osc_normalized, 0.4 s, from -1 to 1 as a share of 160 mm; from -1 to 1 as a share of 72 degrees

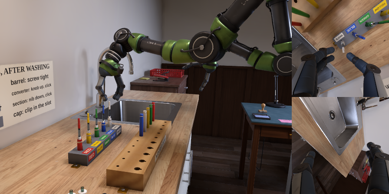R 392 -339 201, 67 -27 -70, 64 -27 72, 126, tips 0 -75 146, 12 74 147, -12 74 147. L 674 111 159, -2 -1 -100, 64 77 -2, 29, tips 0 24 145, 12 -23 147, -12 -22 146. Base. Camera 260 1032 365, 27 -94 -20, -96 -28 2

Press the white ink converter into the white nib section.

[-0.002, 0.000, 0.001, 0.000, 0.000, 0.000, -1.00, 0.000, 0.000, 0.000, 0.000, 0.000, 0.000, 0.000, 0.000, 0.000, -0.038, -0.034, -0.014, 0.005, -0.011, 0.002, 0.53, 0.000, 0.000, 0.000, 0.000, 0.000, 0.000, 0.000, -0.006, 0.000, 0.000, 0.000, 0.000]
